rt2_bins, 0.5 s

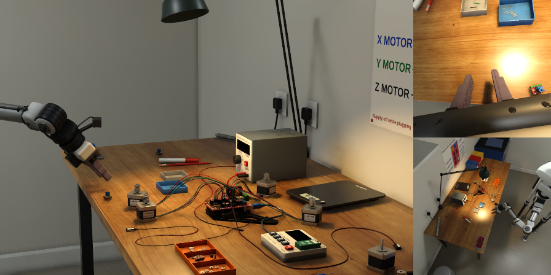R 636 -284 45, 50 -40 -77, -62 -79 1, 34. Base. Camera -990 -1171 548, 92 33 -21, 34 -94 0

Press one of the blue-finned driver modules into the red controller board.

0 73 114 161 128 128 135 175 128 128 128
